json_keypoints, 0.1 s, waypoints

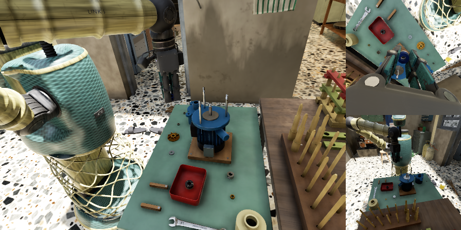R 616 -22 305, -1 0 -100, -65 76 0, 23. Camera 891 -493 597, -42 71 -57, 89 43 -13
{"arm": {"points": [617.2, -22.0, 424.8, 630.2, -38.6, 304.7, 602.3, -5.9, 304.9]}}

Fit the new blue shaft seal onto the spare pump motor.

{"arm": {"points": [685.4, 43.5, 424.8, 696.5, 29.5, 304.6, 672.2, 57.9, 304.9]}}
